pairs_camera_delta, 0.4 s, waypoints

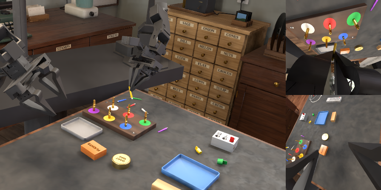R -202 21 837, 57 74 36, -18 53 -83, 66. L -37 -25 1165, -49 86 -13, 53 18 -83, 4. Camera 597, 10 -90 -42

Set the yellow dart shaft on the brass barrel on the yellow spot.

R: position x=-1 y=+0 z=+1 rotation rx=+0.0 ry=+0.1 rz=+0.0 | L: position x=-32 y=+1 z=-10 rotation rx=+1.5 ry=-19.3 rz=+12.2 grip=-4
